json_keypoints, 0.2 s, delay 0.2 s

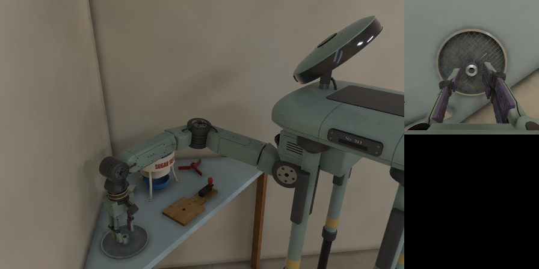R 555 489 49, 0 0 -100, -11 99 0, 44. Base. Camera -229 868 800, 65 -63 -43, -70 -72 -1
{"arm": {"points": [554.6, 489.2, 168.6, 558.3, 457.2, 48.7, 551.3, 520.5, 48.5]}, "base": [0.0, 0.0, 0.000]}

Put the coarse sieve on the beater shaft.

{"arm": {"points": [554.1, 489.3, 146.0, 557.6, 457.6, 26.1, 550.6, 520.8, 26.0]}, "base": [-0.2, -0.2, 0.000]}
